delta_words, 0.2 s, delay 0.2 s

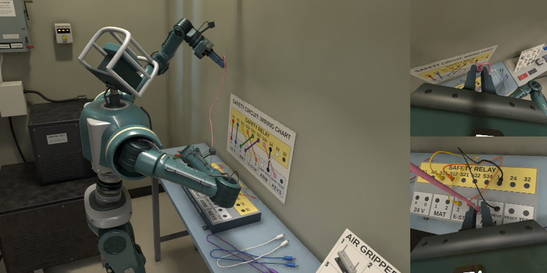R 46 780 1240, 42 81 40, 68 0 -73, 12. L 79 287 1343, 77 62 -14, -17 0 -98, 13. Base. Camera 1774, 1 42 91, 100 -3 0

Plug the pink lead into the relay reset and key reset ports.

R right 14 down 34 away 6 tipaway 0 close 12 L right 32 down 83 away 49 tipaway 1 cw 3 tipleft 5 close 13 B500500500
